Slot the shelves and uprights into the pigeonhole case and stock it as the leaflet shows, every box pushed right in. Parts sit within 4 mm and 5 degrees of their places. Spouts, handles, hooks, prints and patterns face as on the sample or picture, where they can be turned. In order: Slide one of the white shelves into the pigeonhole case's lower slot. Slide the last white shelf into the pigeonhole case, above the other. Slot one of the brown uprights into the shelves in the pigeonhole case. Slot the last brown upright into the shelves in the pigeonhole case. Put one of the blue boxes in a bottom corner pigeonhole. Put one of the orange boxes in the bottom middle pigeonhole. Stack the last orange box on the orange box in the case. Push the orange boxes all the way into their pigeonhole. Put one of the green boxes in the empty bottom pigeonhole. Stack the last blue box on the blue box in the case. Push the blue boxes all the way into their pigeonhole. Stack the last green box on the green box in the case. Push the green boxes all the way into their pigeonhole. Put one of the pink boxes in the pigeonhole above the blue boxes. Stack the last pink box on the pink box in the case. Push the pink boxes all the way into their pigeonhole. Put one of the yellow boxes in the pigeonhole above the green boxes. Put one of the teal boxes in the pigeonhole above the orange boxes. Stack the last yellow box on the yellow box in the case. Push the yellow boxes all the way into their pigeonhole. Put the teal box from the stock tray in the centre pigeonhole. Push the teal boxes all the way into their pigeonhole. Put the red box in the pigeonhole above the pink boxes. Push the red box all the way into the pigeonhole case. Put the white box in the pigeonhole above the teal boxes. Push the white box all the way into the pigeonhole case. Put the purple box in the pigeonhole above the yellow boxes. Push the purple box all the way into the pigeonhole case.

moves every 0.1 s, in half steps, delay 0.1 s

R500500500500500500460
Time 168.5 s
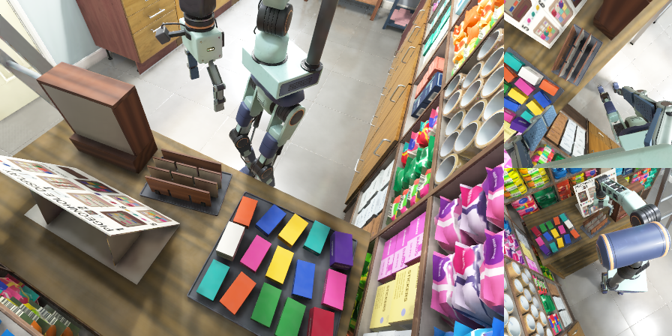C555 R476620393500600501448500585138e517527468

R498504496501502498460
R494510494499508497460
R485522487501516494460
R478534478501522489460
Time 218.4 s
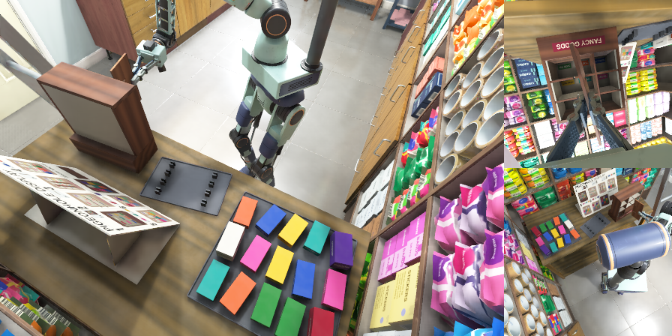C555 R400658454471507405596507471005e448573493

R470504476491510495500
R486500476
R495500485
hold
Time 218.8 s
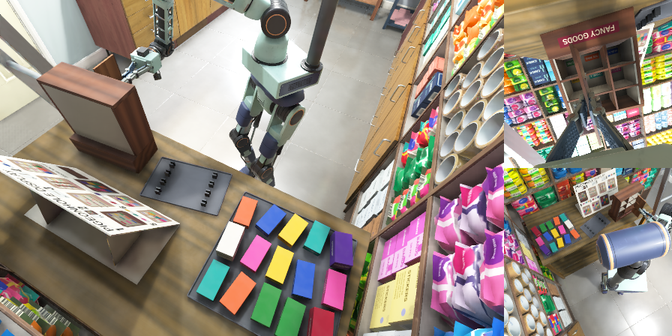C555 R392659450463500407593500463005e446578493

hold
hold
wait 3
R500500496496500500500
R500500493495500501500
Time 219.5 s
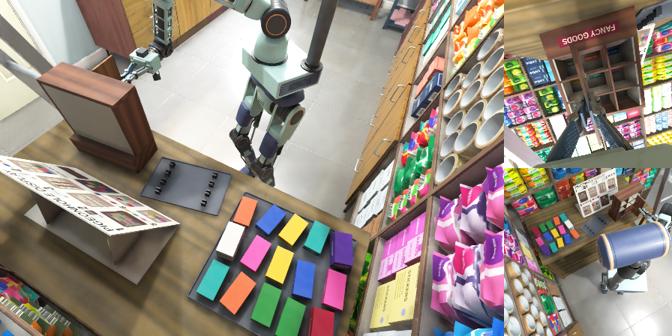C555 R392659449463501407593500463005e446578492

R498502492495500501500
R495502493495500501500
R495500488
R495500485
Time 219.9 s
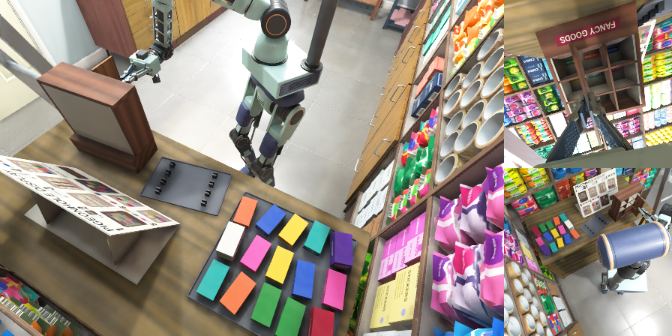C555 R391660448463496407593500463005e445580493

R497504489
R499506495
R499502495503502499500
R496496491506502497500
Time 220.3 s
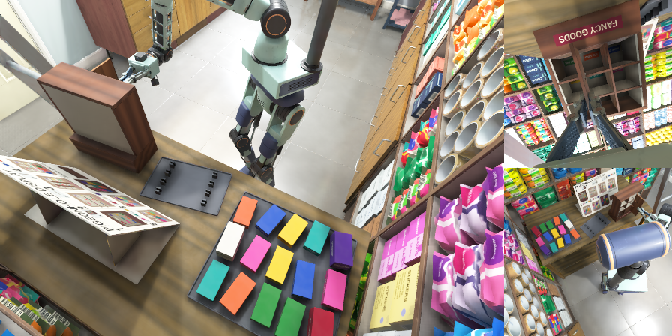C555 R390660445463496407593500463005e444581492

R495494488
R495494488503498499500
R496496491
R499498495500500500500
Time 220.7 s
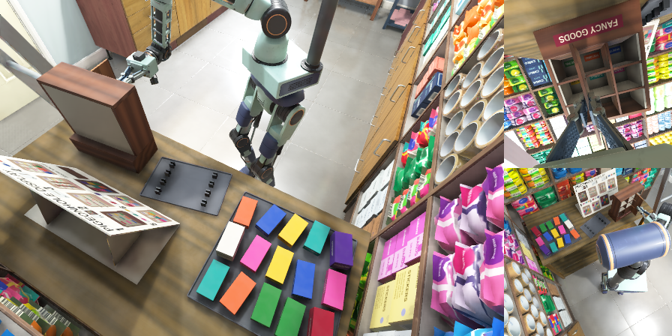C555 R390659444463500407593499463004e446578490

hold
hold
hold
hold
hold
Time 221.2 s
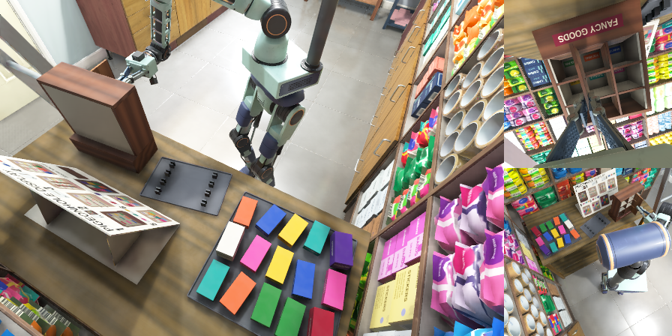C555 R390659443463500407593499463004e446578490

R495498488
R491498476
R487498467
R484500463
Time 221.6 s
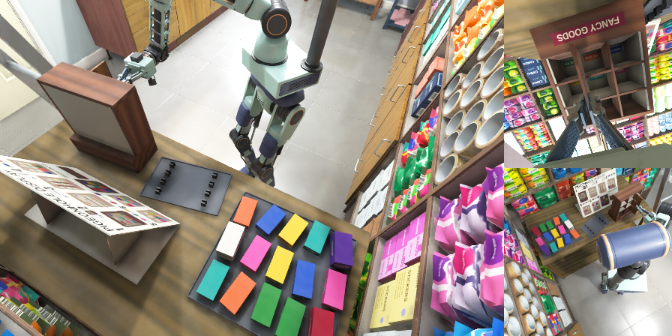C555 R388659440463501407593499463004e446578489

R487500467
R489500475
R492498482
R495498485
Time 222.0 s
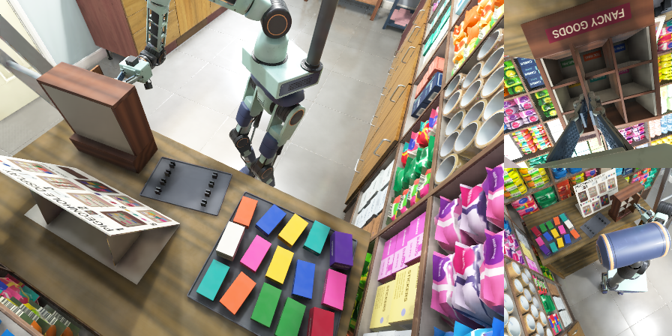C555 R386659434463500407593499463004e446578486

R496498491
hold
hold
hold
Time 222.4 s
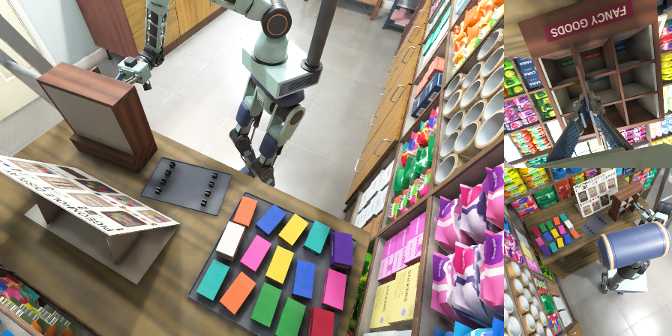C555 R385659433463501407593499463004e446578485

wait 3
R497500489
R493500480e500504484
R488498468
R486498460
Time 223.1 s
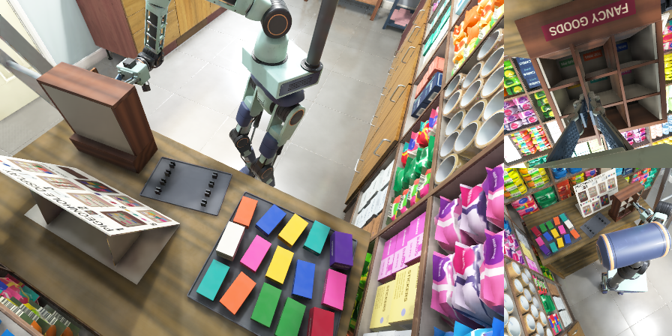C555 R384659431463500407593499463004e446579484

R488498465
R492500474
R496498484
R498498492
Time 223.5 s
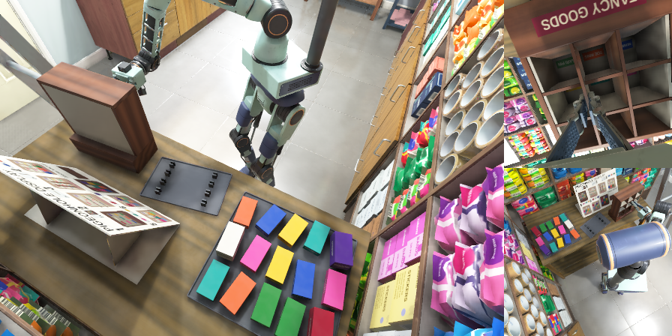C555 R382659424463500407593499463004e446579481

hold
hold
R498500496499500502513
hold
R499500497
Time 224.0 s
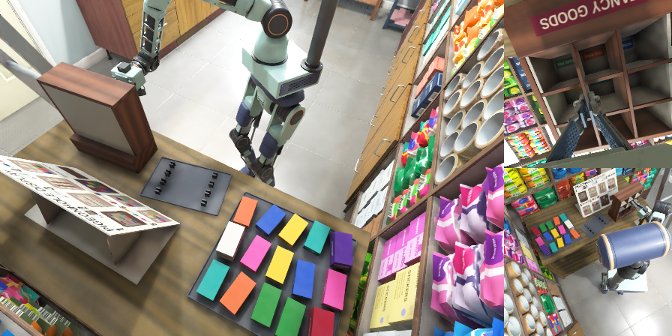C555 R382659424463500407593500463006e446579481

hold
R505500512
R508502526
R516500541504498500540
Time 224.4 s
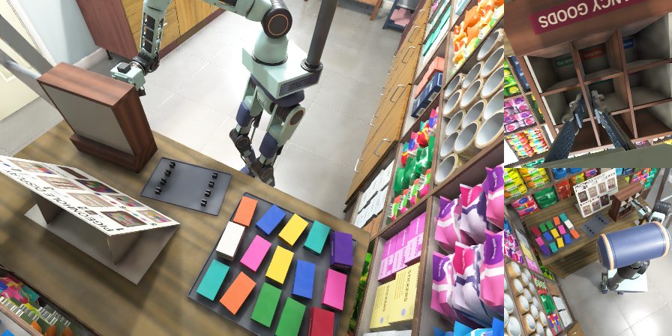C555 R382659424463500407593500463019e446579481

R520500553511498501540
R521496551521496503540
R519494539530494503535e528448488
R518490524535492506500
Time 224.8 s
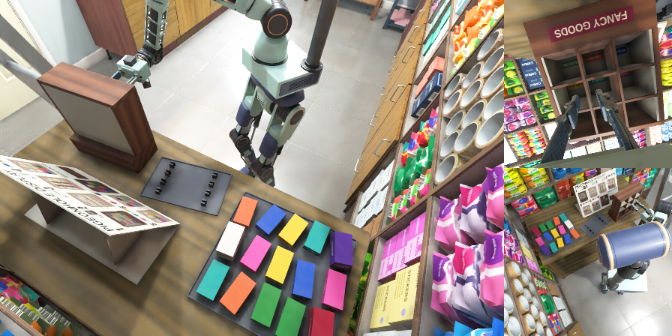C555 R386659434464507407593504464046e448574484

R517488519537492507500
R516484521538492506500
R515482518538492506500
R517482514538492506500
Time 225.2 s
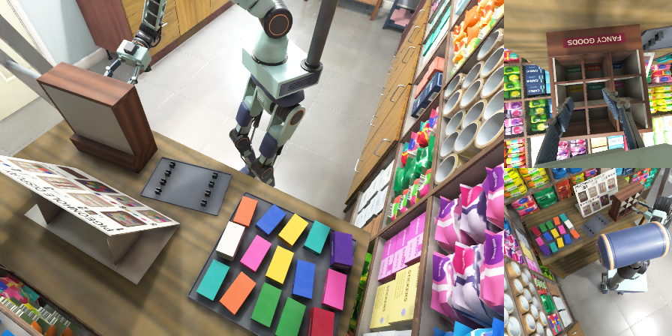C555 R390656440468531410595517472068e456561480

R517480514538492506500
R517480514538492506500
R515478513537492507500
R516478512538492506500
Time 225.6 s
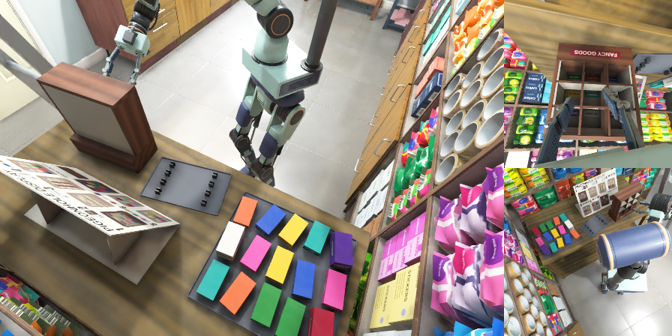C555 R393652443471554421595527484068e468549475

R518478513538492506500e562460476
R515478513536494505500
R516480512536494505500
R515478513537492507500
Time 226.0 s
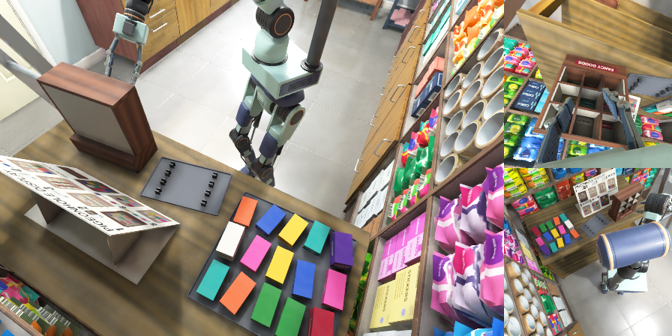C555 R397647446473573437594534499068e482540470

R516478512535492506500
R513482510530494503500
R508488507521496503500
R502492504512498502500
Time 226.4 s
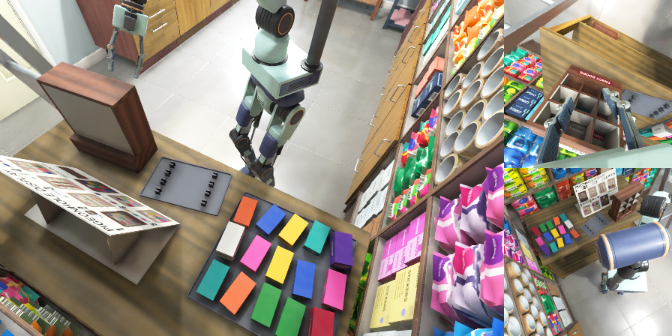C555 R400643449472586457592537513068e493534468

hold
hold
R500502500
hold
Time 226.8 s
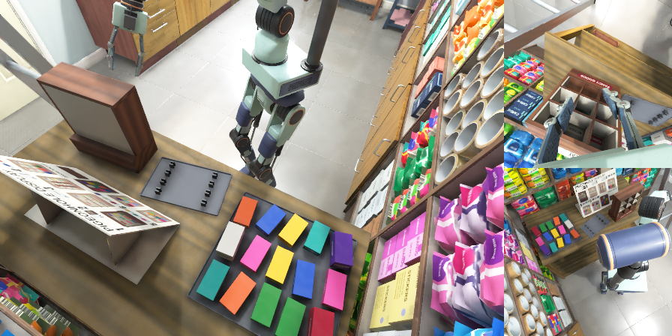C555 R400641449471588461592537516067e495533467

B499502500
B498508500
B495516500
B492523500
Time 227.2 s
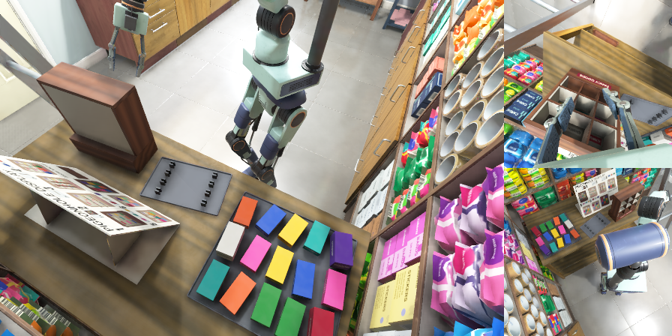C555 R402642448472588461592537516068e496533467

B491528500
B490531500
B490531500
B491528500
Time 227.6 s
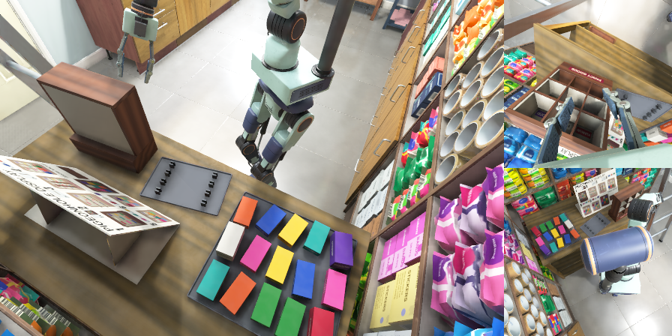C555 R412642439472588461592537516068e505533459

B493522500
B495515500
hold
hold
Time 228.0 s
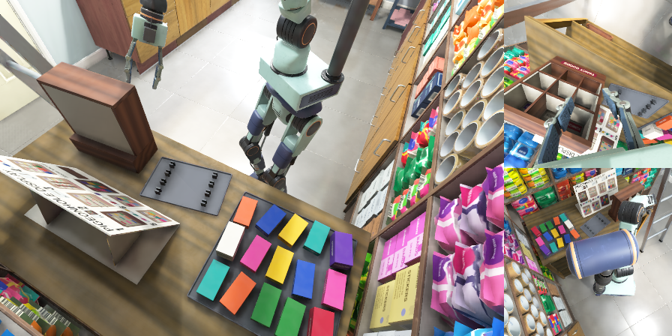C555 R419641433471588461592537516068e513533452

hold
hold
hold
hold
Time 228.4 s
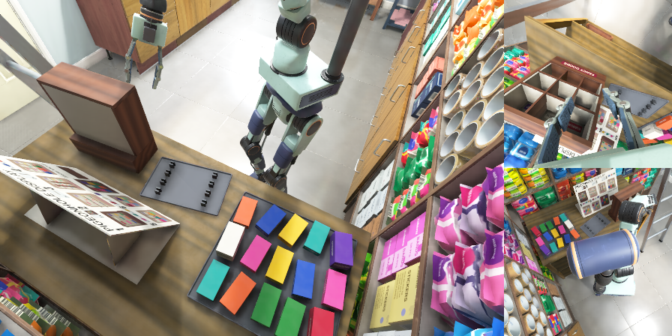C555 R419642433472588461592537516068e513533452

hold
R500504500
R500516500e500516500
R500532500e502532501
R500540500e502542501
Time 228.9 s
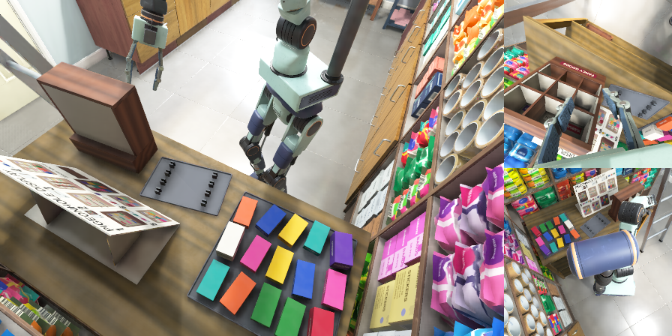C555 R419644434472588461592537516068e513535452

R500538500e502540501
R500528500e502530501
hold
R500502500
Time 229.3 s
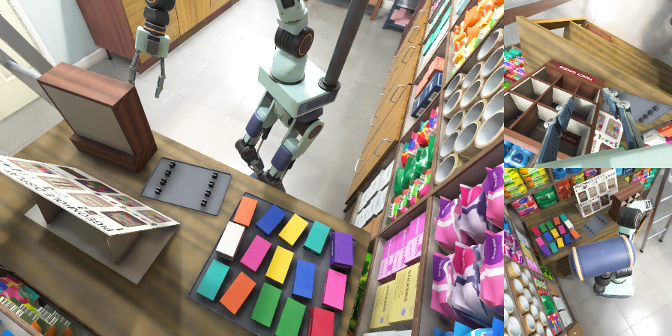C555 R419651433472588461592537516068e513543452

hold
hold
hold
R511502493502496501500
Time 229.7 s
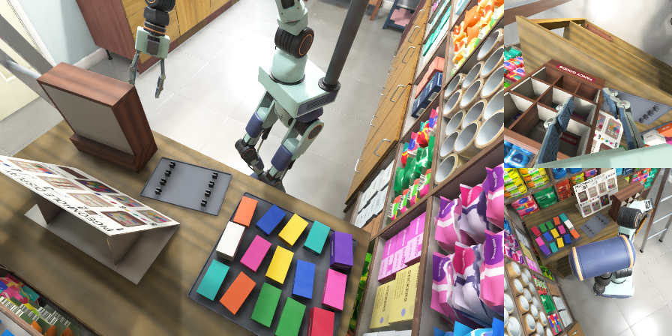C555 R419651433472588461592537516068e513543452

R525504484504488505500
R546504471505478507500
R563506462507472508500
R573508457509468508500
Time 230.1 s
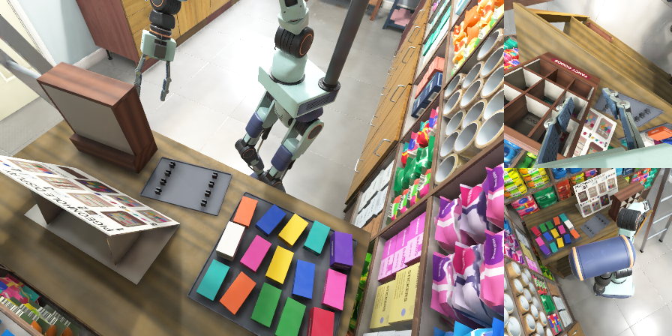C555 R426652429473588460588540527068e517541453

R575508453512466507500
R575510453510464506500
R574510455510464506500
R574510455510464506500
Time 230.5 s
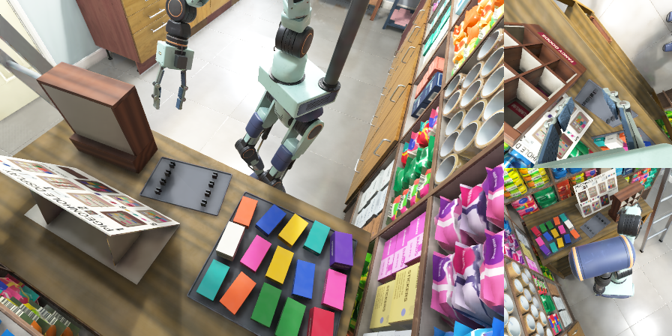C555 R442654419478589461575541552068e526537457

R573510452511464504500
R573512452511464504500
R572512451511464504500
R573512452511466504500
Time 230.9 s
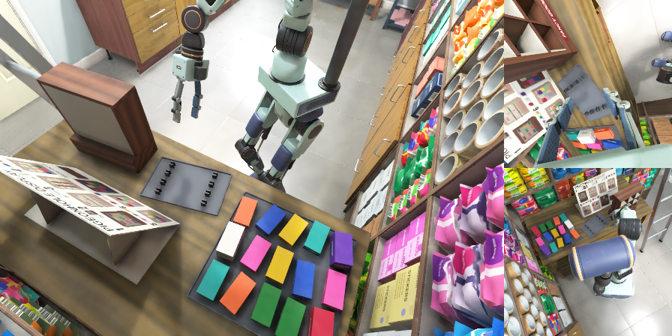C555 R458656409484592464556539573068e531536459

R572514451513466505500
R572514451512466507500
R572514451511466509500
R573514452510466510500
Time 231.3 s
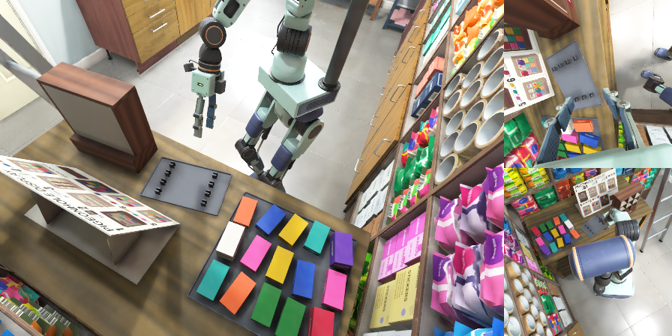C555 R473659398488594469533533588068e535535459

R572514451512466511500e525504480
R571516448511466513500
R572516447508466514500
R570516450508468514500
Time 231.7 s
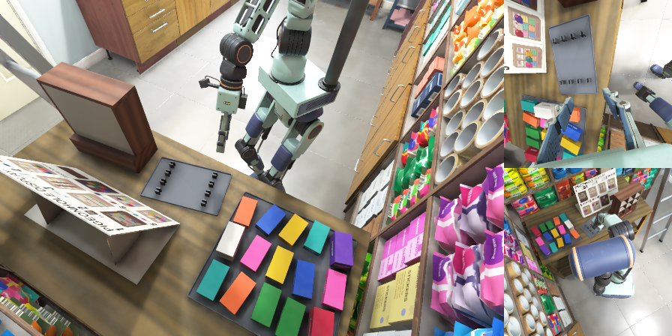C555 R489663387486596474506527596068e541536455

R571516448508468514500
R571516448505466515500
R569518447503466515500
R568518449503466515500
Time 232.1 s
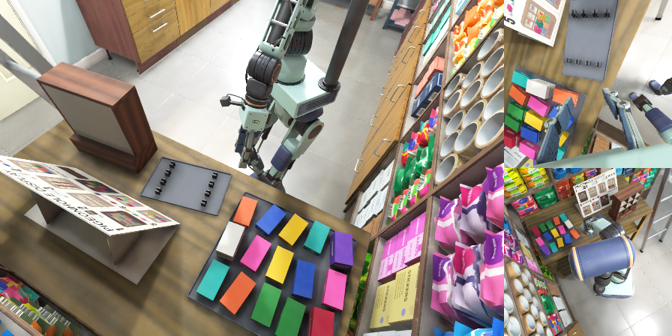C555 R504666375482595475479521596068e547537449

R569518447505466515500
R569518447505466515500
R567522448504466514500
R568522446504466514500
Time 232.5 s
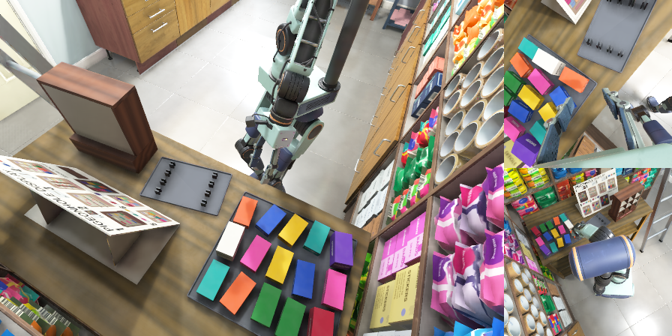C555 R519670364477594474454513588068e555541441

R566524445505466512500
R565526447506466513500
R556528451506468510500
R540526463505476507500
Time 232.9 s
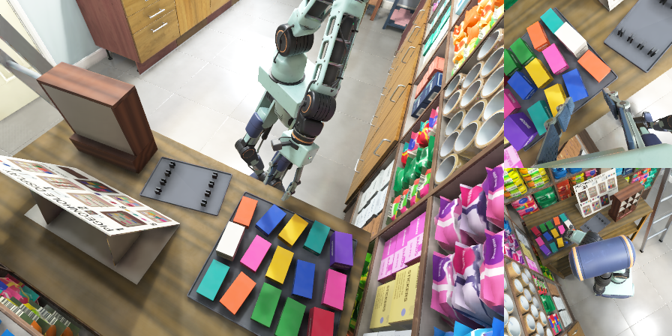C555 R533676352475593472432504573068e564546433

R520522477504486505500
R508512491501494503500
hold
hold
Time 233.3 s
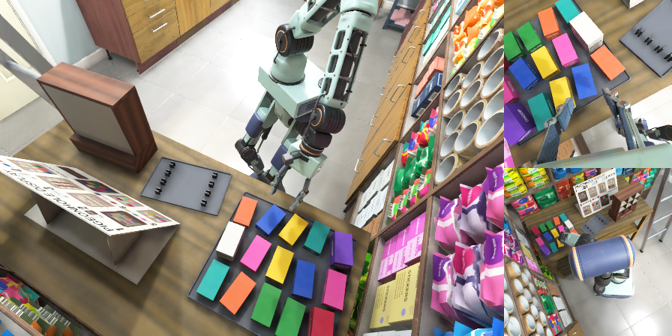C555 R537680348474593472426500567068e567551427

R500498500
hold
hold
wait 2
R499516497500498500497
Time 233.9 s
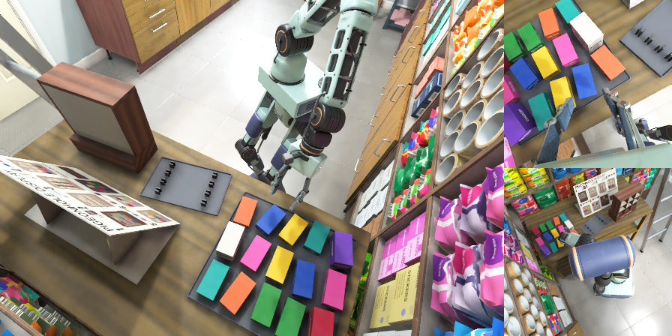C555 R537679348475593472426500567068e567551428

R498532492
R494548487500498500500
R490554485501498498500
R488554484
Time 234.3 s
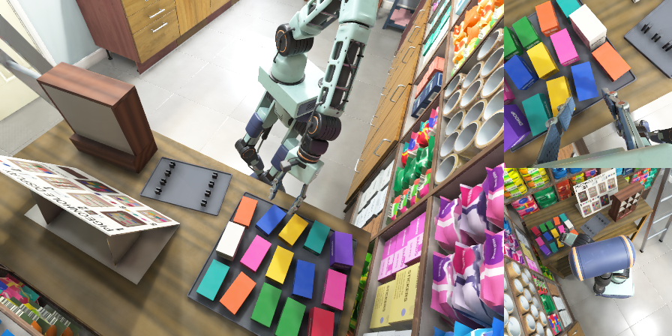C555 R536687346475593472425500566065e567554423

R488544484
R493528492
R496512495
hold
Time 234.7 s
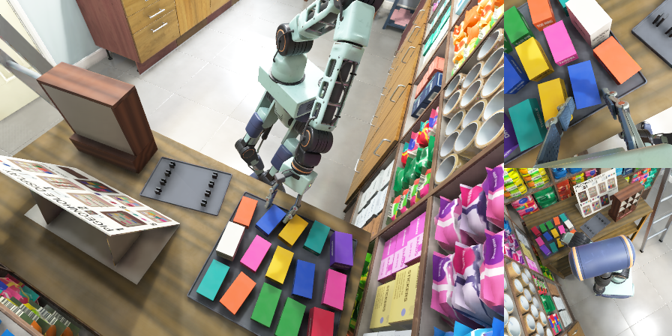C555 R534695343476593472424500565065e566560416

hold
R500500500499500502486
hold
hold
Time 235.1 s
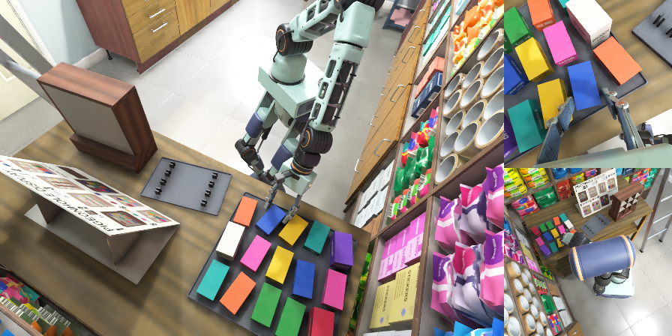C555 R534696343475593471424500565061e566561415

hold
hold
hold
R500482500
R496464502
